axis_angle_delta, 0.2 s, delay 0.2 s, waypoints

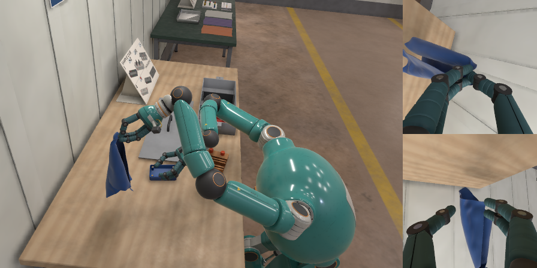R 563 -11 179, 80 39 -46, -45 89 -2, 50, tips 0 -34 146, 12 33 147, -12 33 147. L 679 95 414, 79 27 -55, 51 22 83, 0, tips 0 2 144, 12 -3 148, -12 -3 146. Base. Camera 440 984 1087, -2 -81 -58, -100 -4 8

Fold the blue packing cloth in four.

right position: 0.6 4.0 -0.2; rotation: 0.16 -0.40 -0.90 8.3; gripper: 4.9; thumb: 0.0 0.0 0.0; index: 0.0 0.0 0.0; middle: 0.0 0.0 0.0
left position: -0.3 1.2 -0.6; rotation: 0.00 0.01 1.00 9.8; thumb: 0.0 -2.4 -1.7; index: 0.0 2.5 -1.5; middle: 0.0 2.0 -1.2
base: 0.0 0.0 0.0
